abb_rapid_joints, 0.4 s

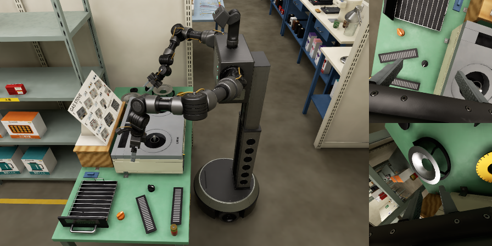R joints 88 44 -123 108 -22 -49 59, 621 -288 1008, 73 2 -68, -65 30 -70, 36. L joints 120 56 -127 87 -67 10 120, 577 506 1166, 24 0 -97, 0 -100 0, 110. Torso joints 884. Base. Camera 302 1419 2120, 2 -76 -65, -100 0 -4
T_ROB_R: MoveAbsJ [87.8,44.3,-123.0,108.2,-22.2,-49.1,58.6], vmax, fine, tool0;
T_ROB_R: g_MoveTo 35.6;
T_ROB_L: MoveAbsJ [120.4,56.4,-126.8,87.3,-67.2,10.0,120.0], vmax, fine, tool0;
T_ROB_L: g_MoveTo 110.0;
Set_torso [884.2];
Set_base [0.0,0.0,0.0];

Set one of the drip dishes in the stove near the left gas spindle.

T_ROB_R: MoveAbsJ [74.1,38.5,-126.0,93.1,4.8,-55.8,27.8], vmax, fine, tool0;
T_ROB_L: MoveAbsJ [120.3,56.4,-126.8,87.3,-67.1,9.9,120.0], vmax, fine, tool0;
Set_torso [885.2];
